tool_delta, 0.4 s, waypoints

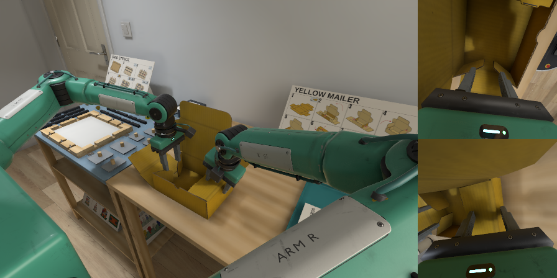R 16 485 517, -19 93 31, 77 33 -54, 56. L -140 481 621, 2 100 2, -58 3 -82, 50. Base. Camera 562, -1 53 85, 100 2 0

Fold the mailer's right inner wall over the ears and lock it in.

R512514530461535490499 L498500507500500500501 B500500499
